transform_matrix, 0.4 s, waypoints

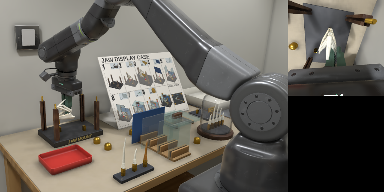R 745 92 88, 7 0 -100, 97 24 7, 4. Base. Camera -178 545 436, 72 -64 -27, -66 -75 4
matrix: -0.242 0.968 0.069 0.745 0.970 0.242 -0.004 0.092 -0.021 0.066 -0.998 0.088; gripper: 0.004
base: 0.000 0.000 0.000

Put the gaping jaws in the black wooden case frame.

matrix: -0.242 0.968 0.069 0.745 0.970 0.242 -0.004 0.091 -0.021 0.066 -0.998 0.088; gripper: 0.000
